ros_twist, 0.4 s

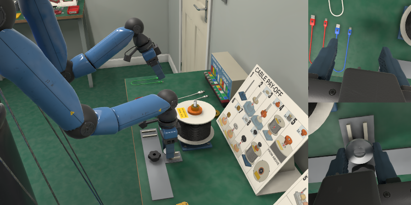R 473 10 841, 0 -1 -100, 7 -100 1, 43. L 494 308 1019, 42 0 -91, 0 -100 0, 70. Base. Camera 325 -858 1630, 10 83 -54, 99 -14 -4

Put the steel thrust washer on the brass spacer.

right_twist: {linear: {x: -0.001, y: -0.006, z: 0.073}, angular: {x: -0.01, y: -0.02, z: 0.00}}
right_gripper: {position: 0.033}
left_twist: {linear: {x: 0.000, y: 0.000, z: 0.000}, angular: {x: 0.00, y: 0.00, z: 0.00}}
left_gripper: {position: 0.070}
cmd_vel: {linear: {x: 0.000, y: 0.000}, angular: {z: 0.000}}
